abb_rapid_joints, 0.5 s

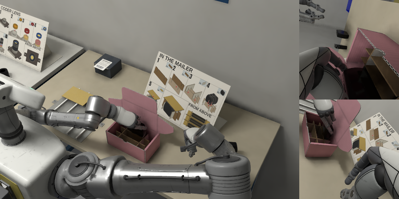R joints 104 93 -136 112 -43 18 128, 518 -351 188, 0 0 -100, 70 71 0, 4, tips 16 36 134, 17 64 136, 6 48 80, -11 44 71. L joints 37 27 -58 119 19 -61 -17, 582 -46 112, 64 -1 -77, -4 100 -4, 54, tips 11 -3 135, 17 -100 137, 7 -48 68, -11 -46 60. Torso joints 799. Base. Camera -267 -675 1257, 61 40 -68, 53 -85 -1
T_ROB_R: MoveAbsJ [103.9,93.5,-135.7,111.8,-43.5,18.0,127.7], vmax, fine, tool0;
T_ROB_R: g_MoveTo 3.8;
T_ROB_R: Set_thumb [16.1,35.9,134.3];
T_ROB_R: Set_index [17.3,64.3,135.5];
T_ROB_R: Set_middle [6.4,47.5,80.3];
T_ROB_R: Set_ring [-10.8,43.8,70.9];
T_ROB_L: MoveAbsJ [37.3,26.8,-58.1,119.1,18.9,-61.5,-16.7], vmax, fine, tool0;
T_ROB_L: g_MoveTo 54.4;
T_ROB_L: Set_thumb [10.8,-3.5,135.1];
T_ROB_L: Set_index [16.8,-99.7,137.3];
T_ROB_L: Set_middle [6.7,-48.4,67.9];
T_ROB_L: Set_ring [-11.0,-46.2,60.4];
Set_torso [798.8];
Set_base [0.0,0.0,0.0];

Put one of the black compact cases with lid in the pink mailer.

T_ROB_R: g_MoveTo 3.5;
T_ROB_R: Set_thumb [16.6,35.8,134.3];
T_ROB_R: Set_index [17.1,64.8,135.6];
T_ROB_R: Set_middle [6.3,47.4,80.3];
T_ROB_R: Set_ring [-10.9,44.1,70.4];
T_ROB_L: MoveAbsJ [33.9,26.1,-59.7,115.1,15.6,-56.4,-18.0], vmax, fine, tool0;
T_ROB_L: g_MoveTo 39.3;
T_ROB_L: Set_thumb [9.3,-21.5,135.1];
T_ROB_L: Set_index [17.5,-83.1,138.5];
T_ROB_L: Set_middle [6.8,-48.2,68.1];
T_ROB_L: Set_ring [-11.0,-45.4,60.9];
